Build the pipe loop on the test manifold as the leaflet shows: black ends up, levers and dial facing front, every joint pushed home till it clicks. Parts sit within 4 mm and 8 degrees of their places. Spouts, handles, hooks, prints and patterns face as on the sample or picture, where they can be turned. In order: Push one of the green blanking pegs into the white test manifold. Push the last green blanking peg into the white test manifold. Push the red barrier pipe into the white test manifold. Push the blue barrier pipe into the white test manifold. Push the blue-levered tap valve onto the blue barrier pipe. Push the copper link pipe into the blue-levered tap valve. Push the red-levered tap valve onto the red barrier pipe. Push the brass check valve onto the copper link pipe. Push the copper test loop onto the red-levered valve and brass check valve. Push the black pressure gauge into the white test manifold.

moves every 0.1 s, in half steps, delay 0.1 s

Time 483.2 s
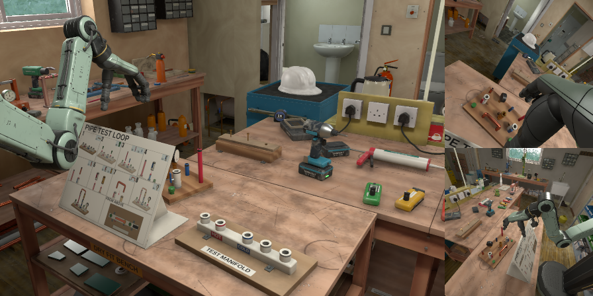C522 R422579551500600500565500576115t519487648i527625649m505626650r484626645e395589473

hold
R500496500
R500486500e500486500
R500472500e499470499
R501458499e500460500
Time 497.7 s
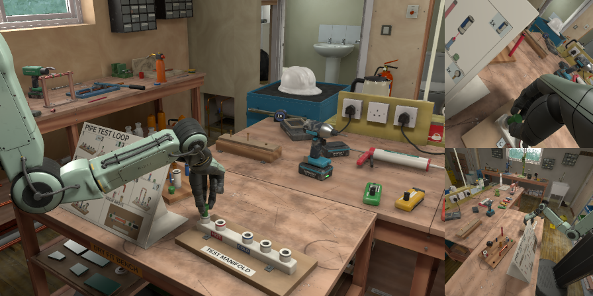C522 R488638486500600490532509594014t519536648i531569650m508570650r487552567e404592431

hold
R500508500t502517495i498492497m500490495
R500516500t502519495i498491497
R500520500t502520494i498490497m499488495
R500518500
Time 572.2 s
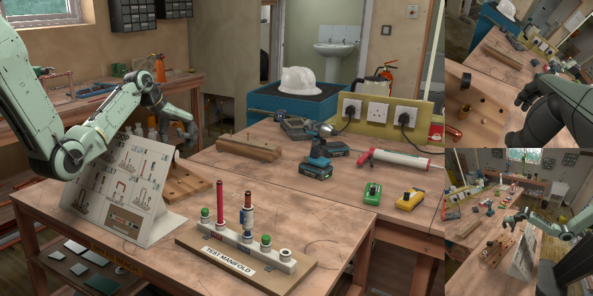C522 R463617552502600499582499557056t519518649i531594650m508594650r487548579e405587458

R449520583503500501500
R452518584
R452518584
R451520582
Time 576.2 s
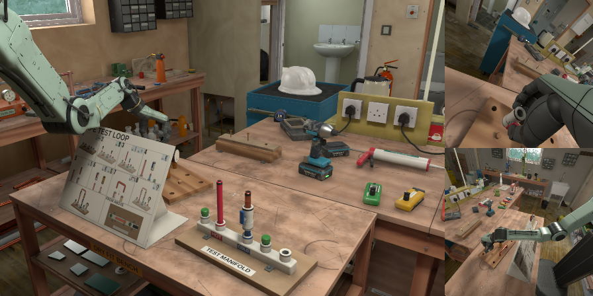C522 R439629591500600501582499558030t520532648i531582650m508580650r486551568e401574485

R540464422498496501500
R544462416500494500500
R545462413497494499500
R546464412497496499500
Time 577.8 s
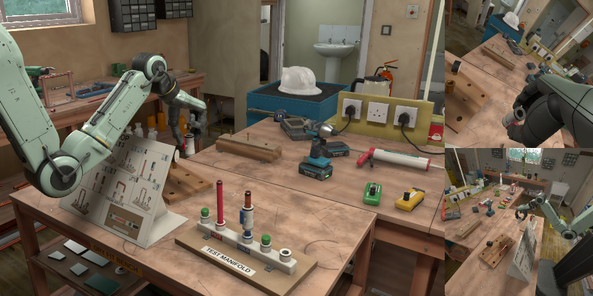C522 R477598516500600500572499570030t520531648i531582650m508580650r486552568e407590443

R546470412498494501500
R546472412498496501500
R547476410497496499500
R547480410497496499500
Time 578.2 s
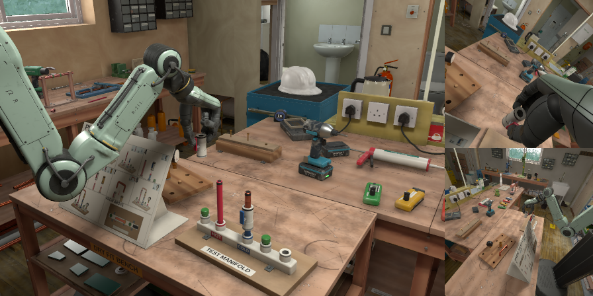C522 R487592497500600500569500573030t520531648i531582650m508580650r486552568e412590439

R546484412500494500500
R540498422
R532512436498498501500
R521522462497498499500
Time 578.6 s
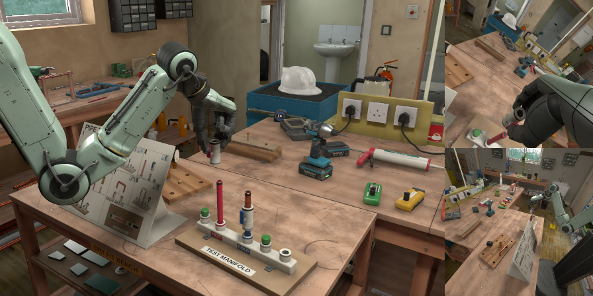C522 R496590478500600501566499575030t520531648i531582650m508580650r486552568e417589434

R509526486
R501518497t501528491
hold
hold
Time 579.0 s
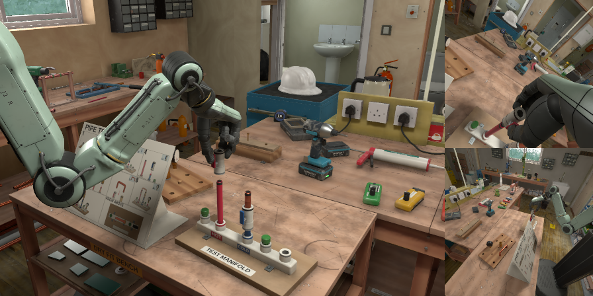C522 R498594475501600500566500576030t519532648i531582650m508580650r486552568e416590432

R499510498
R498522496502502499500
R497526499
R498522501
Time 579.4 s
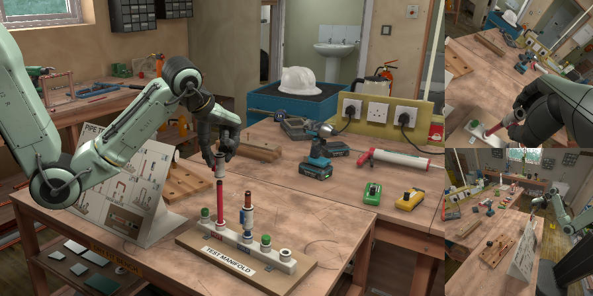C522 R498597474501600500566499575030t519532648i531582650m508580650r486552568e414590432

R500516500502500499500
R500512500
R500512500
R500510500
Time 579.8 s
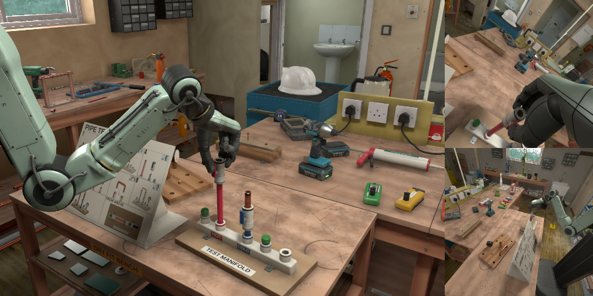C522 R498601474501600501566498575030t519532648i531582650m508580650r486552568e411591431

R498506501
hold
R500502500
hold
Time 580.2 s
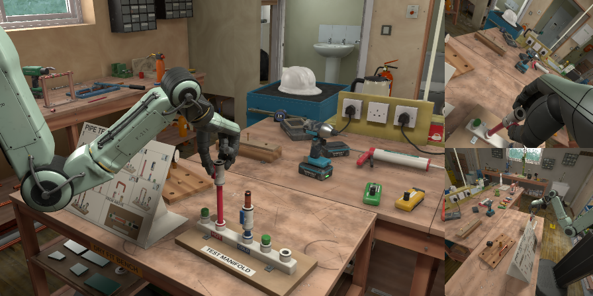C522 R498602474501600501566498575030t519532648i531582650m508580650r486552568e410591431

Rt504528491i498485496
R500510500
R500518500
R500524500
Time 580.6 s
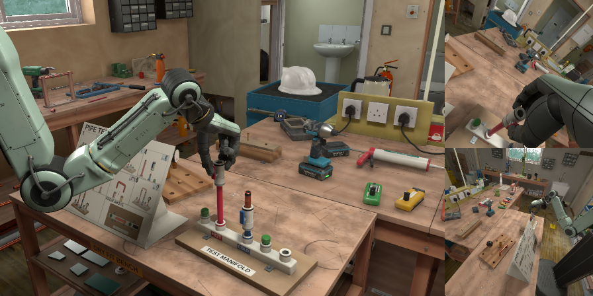C522 R498603474501600501566498575030t520532648i531582650m508580649r486552568e410591430

R500524500
R498520501
R499522503
R501526502
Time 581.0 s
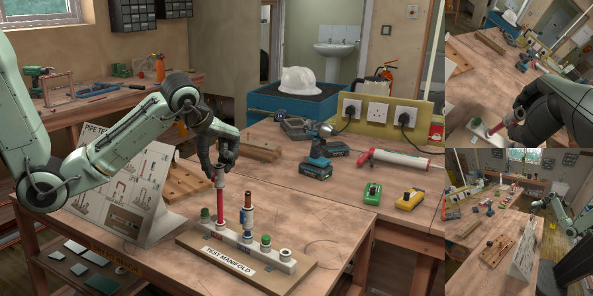C522 R498605474502600502566497575030t520531648i531581649m508579649r486552568e408591430

R501528502t503530490
hold
hold
R500506500
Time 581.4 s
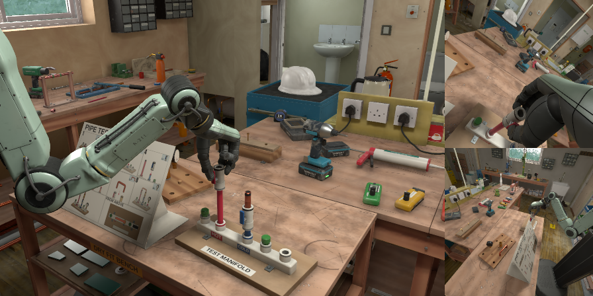C522 R498606474502600502566497575030t520531648i531581649m508579649r486552568e408592430

R500496500
R501496502
hold
hold
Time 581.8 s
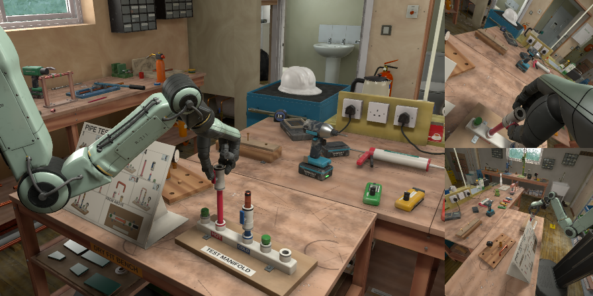C522 R498605474501600501566498575030t520531648i531582650m508580649r486552568e409592430

R498502501t502523494i499489497m499490496
R500508500t501508499i499496499m500496499
R500506500t500499500i499500500m501500500
R498502501i500501500m501501500
